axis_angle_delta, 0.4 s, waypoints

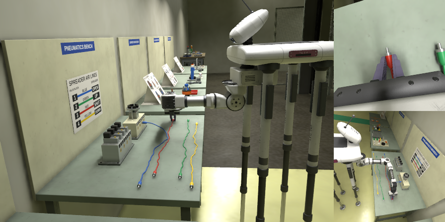R 572 -495 815, -5 -43 -90, -99 15 -1, 15. Base. Camera 622 1487 1420, 0 -97 -26, -100 2 -5

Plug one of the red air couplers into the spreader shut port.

position: 1.7 2.8 6.7; rotation: 0.01 0.01 1.00 19.2; gripper: 0.0
base: 0.0 0.0 0.0
